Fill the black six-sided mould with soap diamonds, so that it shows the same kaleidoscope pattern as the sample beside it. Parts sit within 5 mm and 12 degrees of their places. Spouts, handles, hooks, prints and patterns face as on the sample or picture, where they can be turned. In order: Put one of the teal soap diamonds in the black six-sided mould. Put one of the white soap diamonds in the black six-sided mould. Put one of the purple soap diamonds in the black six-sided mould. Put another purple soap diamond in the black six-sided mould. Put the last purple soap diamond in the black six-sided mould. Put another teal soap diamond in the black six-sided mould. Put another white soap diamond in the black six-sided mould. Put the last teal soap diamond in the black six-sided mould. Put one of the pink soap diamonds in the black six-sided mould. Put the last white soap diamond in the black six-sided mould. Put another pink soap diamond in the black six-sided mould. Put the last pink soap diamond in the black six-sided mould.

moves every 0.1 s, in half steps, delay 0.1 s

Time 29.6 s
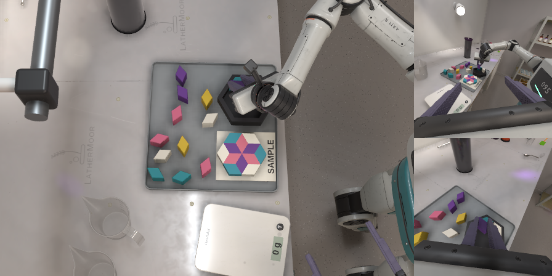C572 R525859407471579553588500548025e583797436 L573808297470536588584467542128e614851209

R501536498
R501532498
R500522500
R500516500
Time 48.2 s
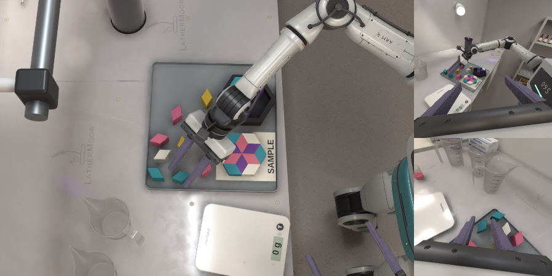C572 R488864346452577457434500575046e575791422 L573808298470536588584467542128e614851209

R500516500
R500522500
R500516500500502500500
R500510500
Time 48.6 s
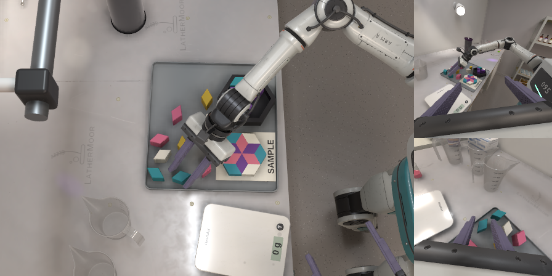C572 R488868346452577458434500575046e574792421 L573809298470536588584467542128e614851209

R500506500
hold
hold
R500500500500500500475
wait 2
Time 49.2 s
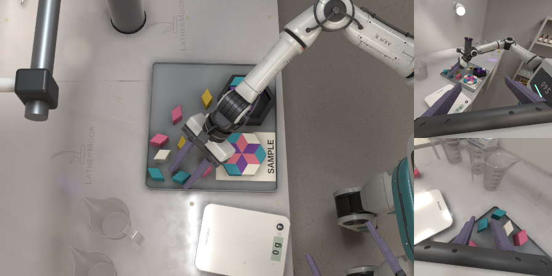C572 R488869346452577458434500575046e574793421 L573808298470536588584467542128e614851209

hold
hold
hold
R500496500
R500482500500500500494
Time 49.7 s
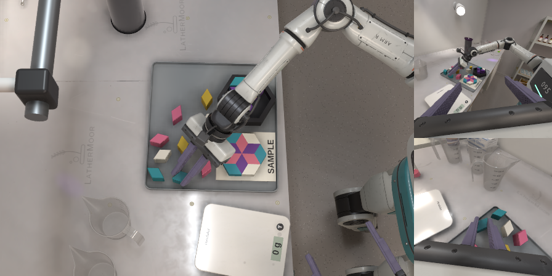C572 R488869346452577458434500575025e574792421 L573808298470536588584467542128e614851209

R501464503
R508440510500504500500
R518424523500510500500
R536446547500522500500
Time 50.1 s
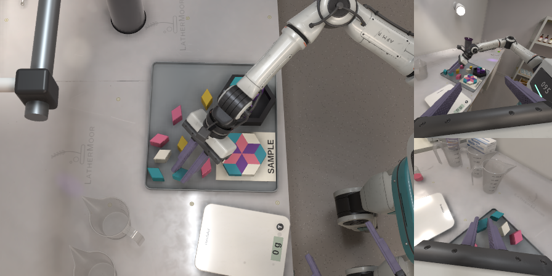C572 R489859348451577459436500577025e578786424 L572809298470536588584467542128e614851209

R553478568501532498500e551480558
R558494575501536498500e551508567
R559498577500536500500e550520564
R559500577500536500500e551520558
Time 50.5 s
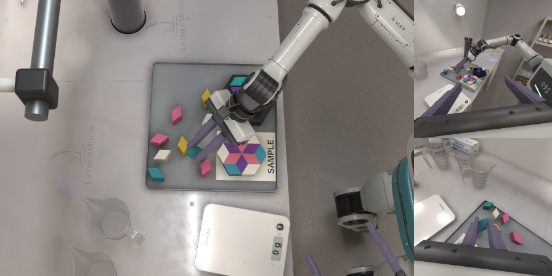C572 R500853362442577472456500590025e589785438 L573809298470536588584467542128e614851209

R559500577500536500500
R559502579501536498500
R559506577501536498500
R557508574501536498500e543532537
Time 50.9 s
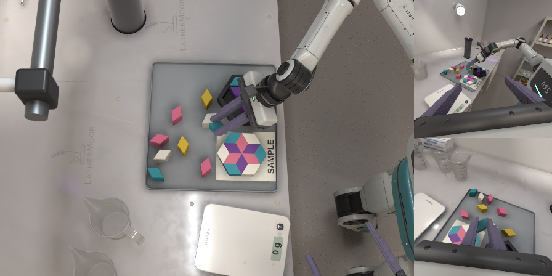C572 R514853379437577488482500598025e601790449 L573808298470536588584467542128e614851209

R551510567501532498500
R533514543501520498500
R515514520501510498500
R506512507
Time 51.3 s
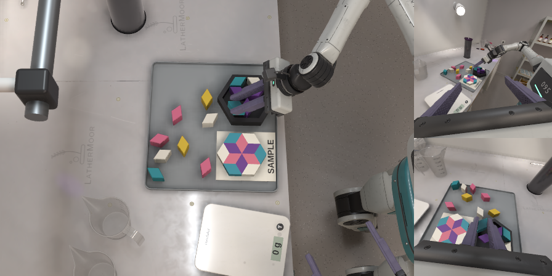C572 R523855391436577500501501600025e607795453 L573808298470536588584467542128e614851209

R501506503
hold
hold
hold
R500510500
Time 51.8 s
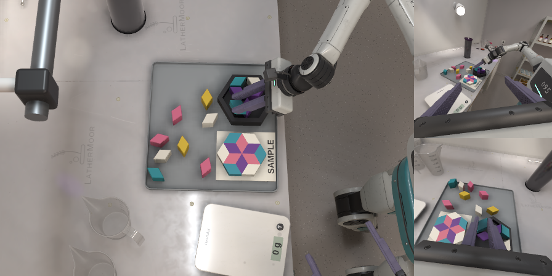C572 R523857391436577501502500600025e607795453 L573809298470536588584467542128e614851209

R502522501
R502532501
R501538498
R501532498
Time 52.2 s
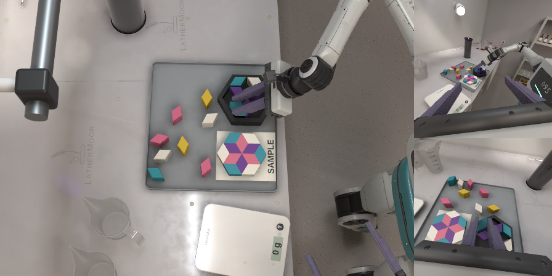C572 R523862392436577501502500600025e605797453 L573808298470536588584467542128e614851209

R500522500
R500516500
R500510500500500500510e499514502
R500504500500500500506
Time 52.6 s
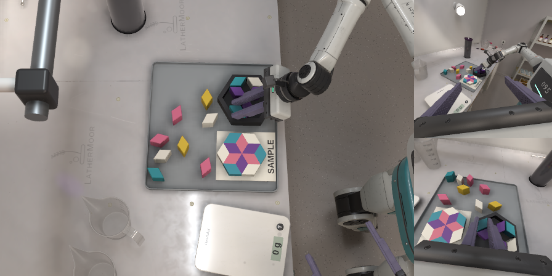C572 R523867391436577501502500600025e605799453 L573808298469536588584467542128e614851209

hold
hold
R500500500
hold
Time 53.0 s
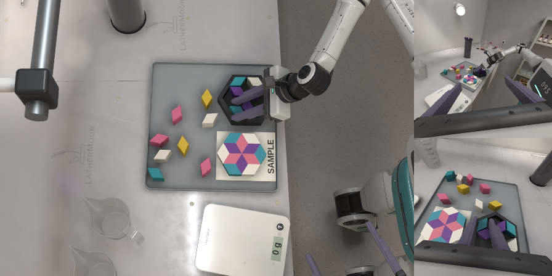C572 R523867391436577501502500600031e605800453 L573808297470536588584467542128e614851209

hold
hold
R500488500500500500506
R496474498
R476466494502498496500
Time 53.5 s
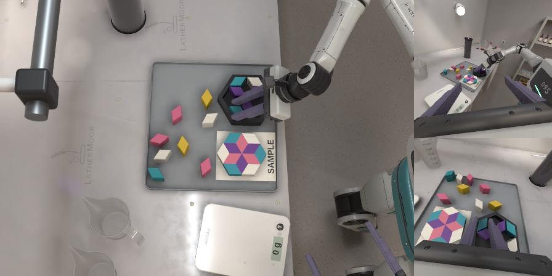C572 R523865391436577501502500600031e605799453 L573808298470536588584467542128e614851209

R453466488501494492500
R432480480500490489500
R426498480499490488500e446476458
R441514484500494491500
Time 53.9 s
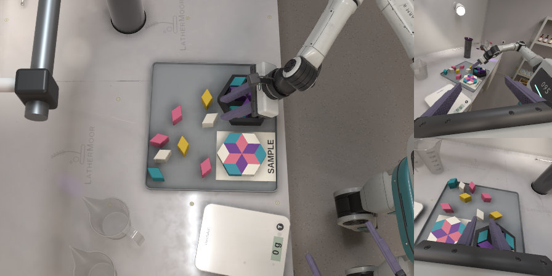C572 R512860388442581498497500600037e596794446 L573808298469536588584467542128e614851209

R465524491500496496500
R485520495
R496510500
hold
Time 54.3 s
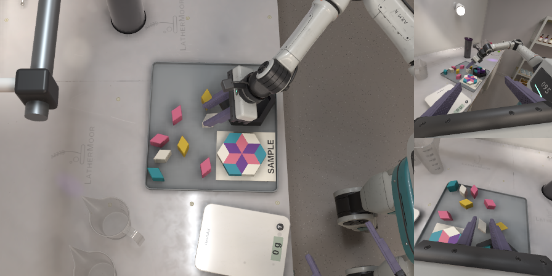C572 R505864386445583497494500600037e592794443 L573809298469536588584467542128e614851209

R502504501500500500500
hold
hold
hold
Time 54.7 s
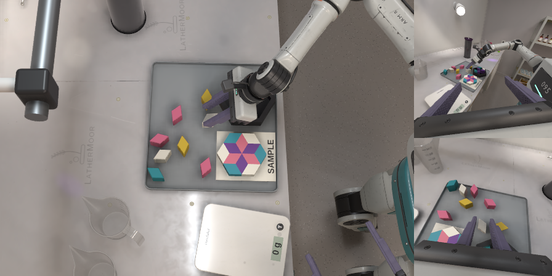C572 R505864387445583497494500600037e592794443 L573808298470536588584467542128e614851209

R500504500
R500508500
R500516500
R500520500
R500516500
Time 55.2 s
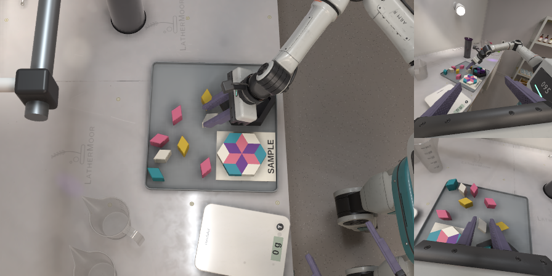C572 R505867386445583497494500600037e591795443 L573808298470536588584467542128e614851209

R500510500
R500506500
hold
hold
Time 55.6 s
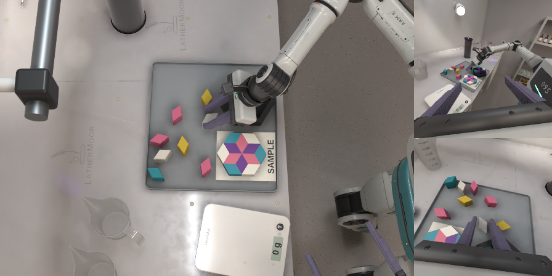C572 R505869387445583497495500600037e591796443 L573808298470536588584467542128e614851209

R500498500500500500484
hold
hold
hold
hold
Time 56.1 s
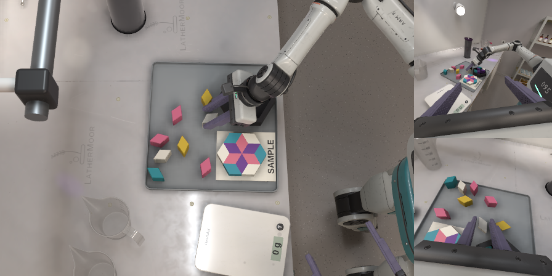C572 R505869387445583497495500600026e591796443 L573808298470536588584467542128e614851209

hold
R500498500
R500486500500500500494
R500470500
R508446501
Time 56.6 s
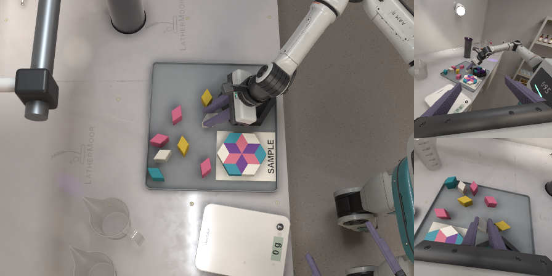C572 R505867387444583497494500600025e592795444 L573809298470536588584467542128e614851209

R523428504e524472511
R551444508500504500500
R578470511500506500500
R592490515501508498500
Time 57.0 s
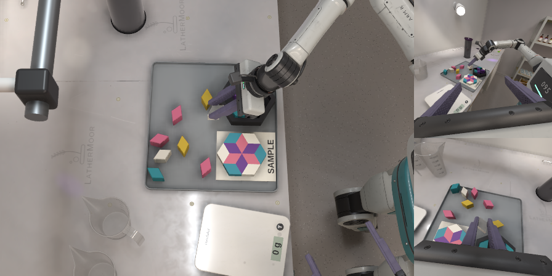C572 R513854388444583498496500600025e600792449 L573809297470536588584467542128e614851209

R594500516501508498500
R582510513501506498500
R566514510501504498500
R537516506501504498500
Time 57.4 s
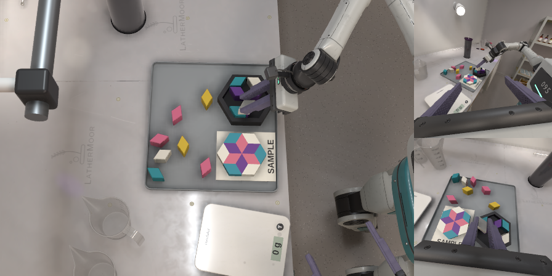C572 R532855391444583501501500600025e609797455 L573808298470536588584467542128e614851209

R512514503
R502510501
hold
hold
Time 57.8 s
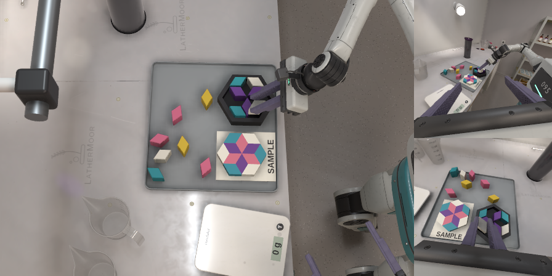C572 R535857391445583502502500600025e610798455 L573808298470536588584467542128e614851209

hold
hold
R500512500e502496501
R501522498
R501530498
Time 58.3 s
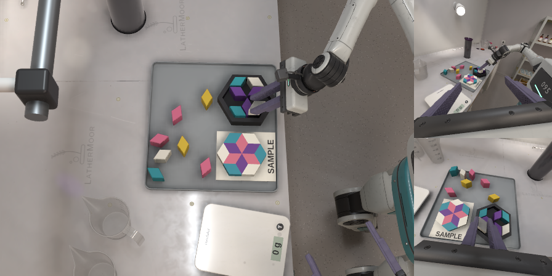C572 R535859391445583502502500600025e610797455 L573808298470536588584467542128e614851209

R500538500
R500532500
R500522500
R500514500
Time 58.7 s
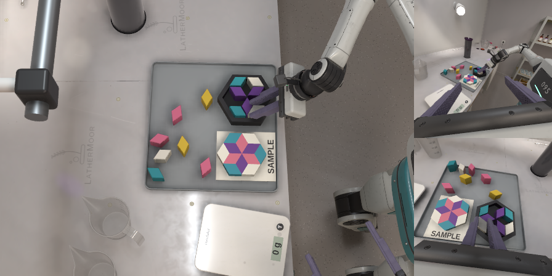C572 R535866391445583502502500600025e609799455 L573808298470536588584467542128e614851209

R500510500500500500510
R500506500500500500506
hold
hold
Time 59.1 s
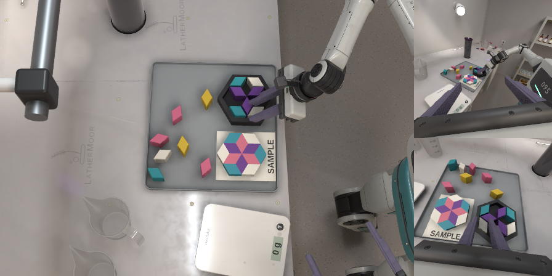C572 R535867391444583501502500600035e608799455 L573808297469536588584467542128e614851209

hold
hold
hold
R499502502
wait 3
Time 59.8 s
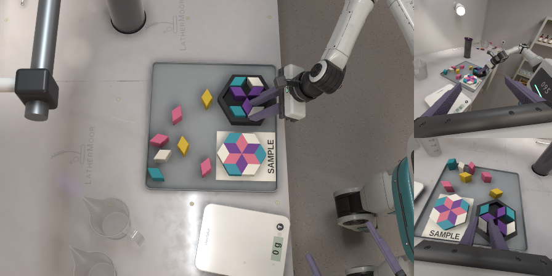C572 R535867391445583502502500600031e609800455 L573808297470536588584467542128e614851209

R500486500500500500510
R495470498
R470464480499500502500
R442466463498500504500e448462465
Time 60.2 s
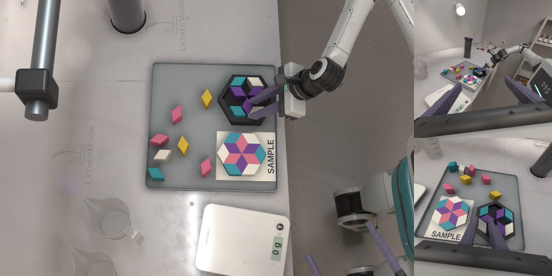C572 R533862390444583501502500600037e606797454 L573808298469536588584467542128e614851209

R424480450500500504500e430460451
R417492445499500506500e427468443
R414500443499498506500
R413500445499498506500
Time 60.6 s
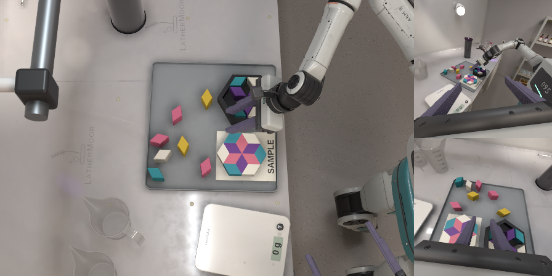C572 R515860378441581501502500600041e591790441 L573808298469536588584467542128e614851209

R414500443499500506500
R414500443499500506500
R414500443500500509500e447500428
R414500443e452502426
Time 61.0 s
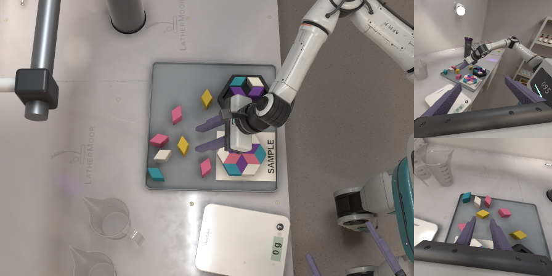C572 R496860365438578502502500600041e577790426 L573809298469536588584467543128e614851209

R413502445499500506500e455512425
R415506446499500506500e459518425
R420510449499498508500e465522427
R430514455501498507500
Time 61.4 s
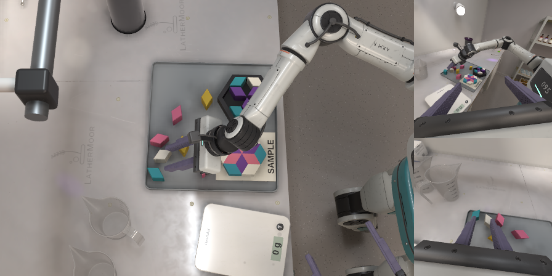C572 R477861353435576501502500600041e568793408 L573809297469536588584467543128e614851209

R455518473500500504500
R481516489
R494510499
hold
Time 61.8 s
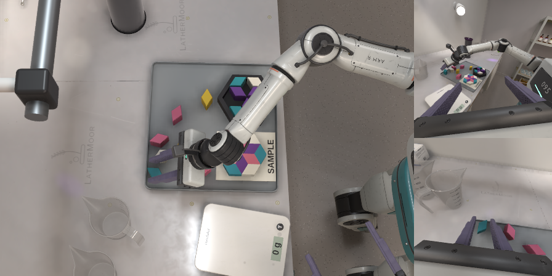C572 R471864349434575501502500600041e566796402 L573808298469536588584467542128e614851209

R499502502
hold
hold
hold
hold
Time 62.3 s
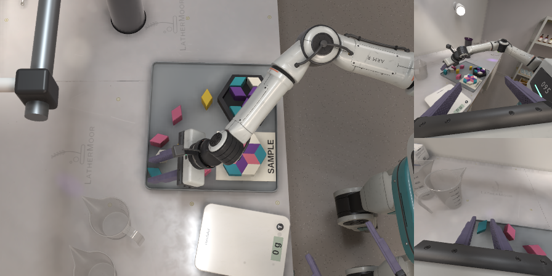C572 R471864350434575501502500600041e566797402 L573808298470536588584467542128e614851209

R500504500
R500510500
R500516500
R500520500
R500518500
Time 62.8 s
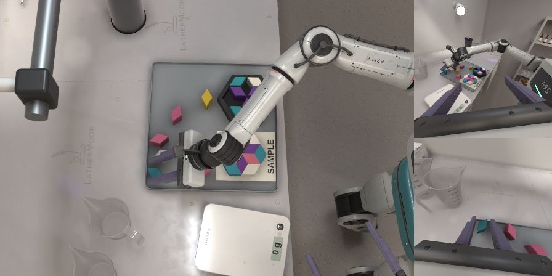C572 R471866350434575501502500600041e565798402 L573808298470536588584467542128e614851209

R500512500
hold
hold
R500500500500500500481
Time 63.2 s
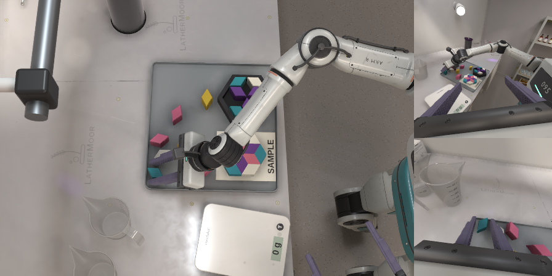C572 R471869350434575501502500600041e565799402 L573808298470536588584467542128e614851209

hold
hold
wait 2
R500500500500500500494
R500496500
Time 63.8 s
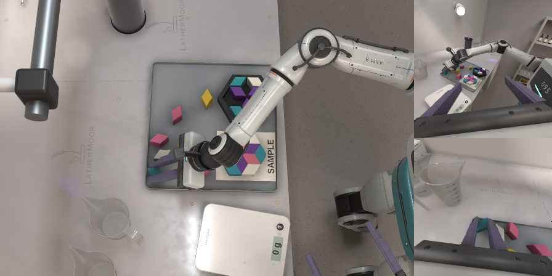C572 R471869350434575501502500600025e565799402 L573808298470536588584467542128e614851209

R500482500
R502464501
R511440509500504500500
R526426520500512500500
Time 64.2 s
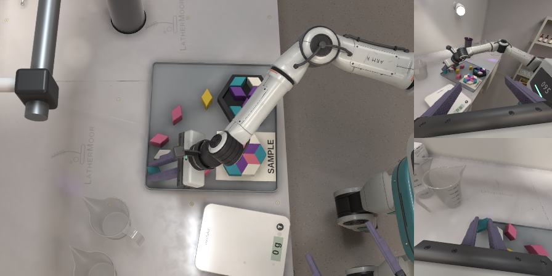C572 R471863350434575502502500600025e566795403 L573809297470536588584467542128e614851209

R553444539500522500500
R576478556500532500500e522462539
R584496567501536498500e523468537
R586500567501538498500
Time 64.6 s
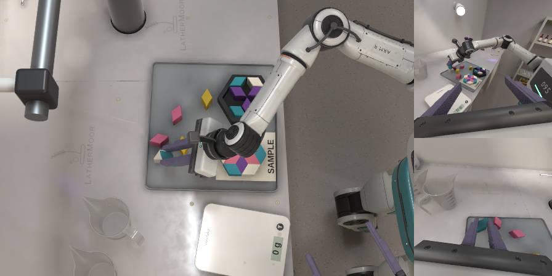C572 R486853362435574516524501597025e571787412 L573808298470536588584467542128e614851209

R589502566501538498500
R588504568501538498500
R588504568501538498500
R589504566501540498500e518486523
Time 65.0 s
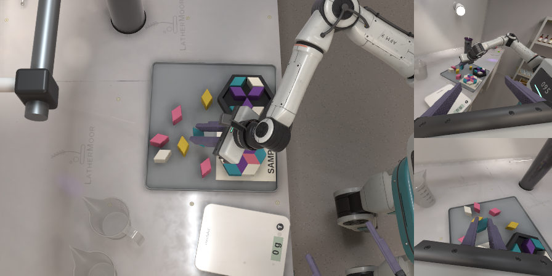C572 R503853374441574531547501588025e576784420 L573808298470536588584467542128e614851209

R589502566501540498500
R590502567501538498500
R590504567501538498500
R589506566501538498500
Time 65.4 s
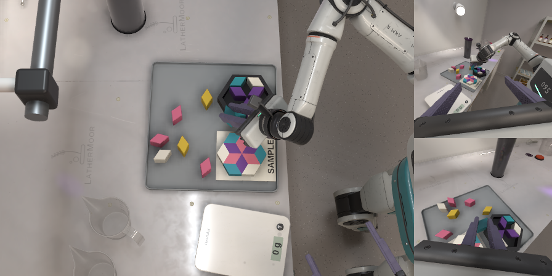C572 R525853391453574548572501569025e581783427 L573808298470536588584467542128e614851209

R586506563501538498500e521498527
R579508558501534498500
R554512540501524498500
R528514521501514498500
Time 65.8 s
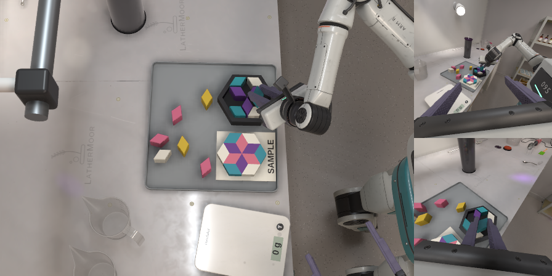C572 R541855402465575557586501552025e585784433 L573808297470536588584467542128e614851209

R511512509
R504508502
hold
hold
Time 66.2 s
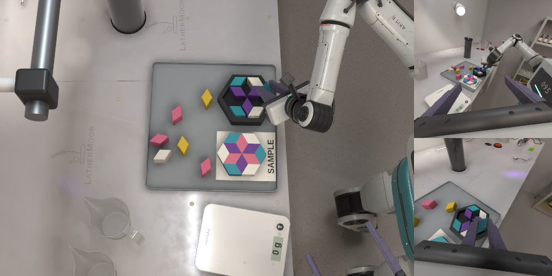C572 R543857403468575558588500548025e585785433 L573808298470536588584467542128e614851209

hold
R501510498
R501522498
R501532498
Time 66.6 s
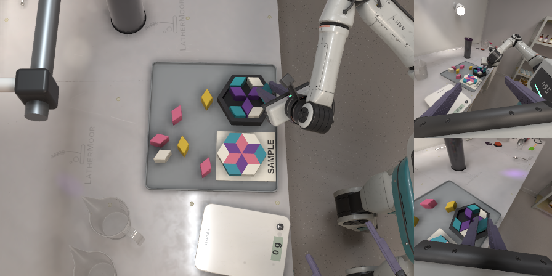C572 R543859403468575558588500548025e584786433 L573808298470536588584467542128e614851209

R500536500
R500532500
R500522500
R500514500
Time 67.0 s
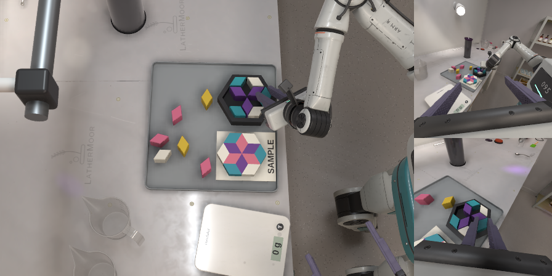C572 R543866403468575558588500548025e582789432 L573808298470536588584467542128e614851209

R500510500500500500510
R500506500500500500506
hold
hold
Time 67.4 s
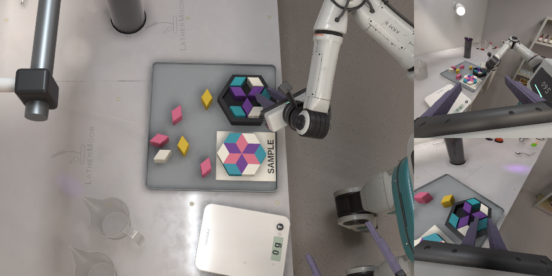C572 R543867403468574558588500548025e582790432 L573808297469536588584467542128e614851209

hold
hold
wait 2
R500484500500500500503
R495470498500498500500e507480499
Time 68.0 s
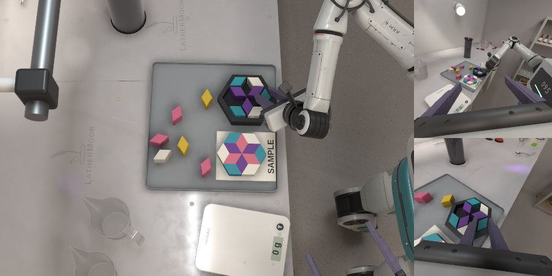C572 R543866403468575558588500548031e582789432 L573809298470536588584467542128e614851209

R469464486500490500500
R439466475500480500500
R417480465500474500500
R406494460500470500500
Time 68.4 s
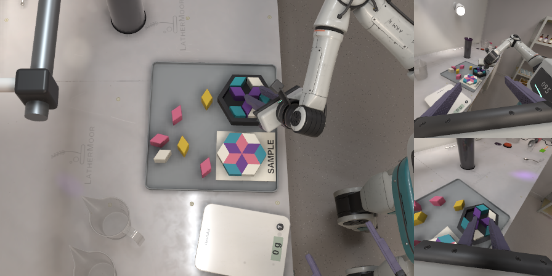C572 R531859398461575554581500559034e581786429 L573808298469536588584467542128e614851209

R403500458500468500500e483498475
R403500458500466500500e485498476
R404500459499466502500e485504480
R404500459499468502500
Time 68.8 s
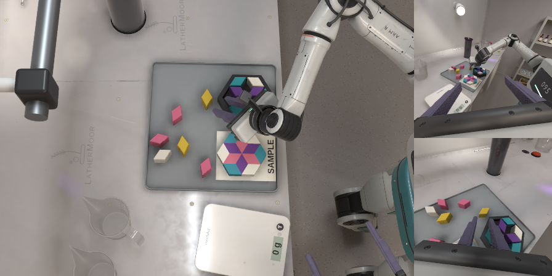C572 R510859389450575543564499577034e577786424 L573808297469536588584467542128e614851209

R403500458499468502500
R403504458498466499500
R403506458498466499500
R407506458499468502500
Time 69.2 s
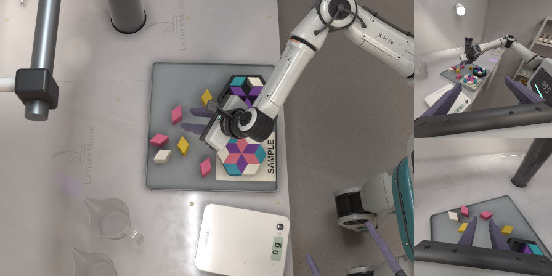C572 R488860380441576529544499590034e573790417 L573809298469536588584467543128e614851209

R414512461499470502500e482518468
R427516467499474502500
R454516479499484502500
R482516492
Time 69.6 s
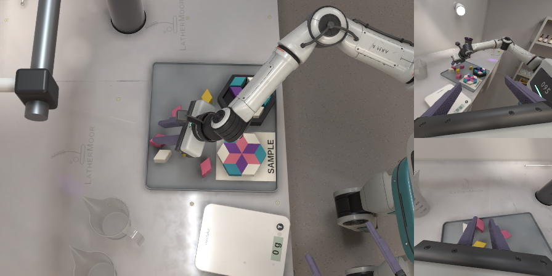C572 R473862373437576518527499596034e569794411 L572809297470536588584467542128e614851209

R496512498
hold
hold
hold
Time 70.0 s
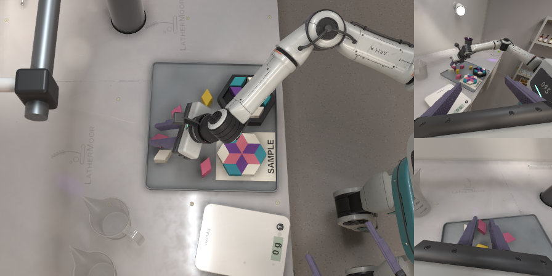C572 R472864373437575518527500596034e569795411 L573808298470536588584467542128e614851209

hold
R500508500
R500516500
R500520500
R500516500
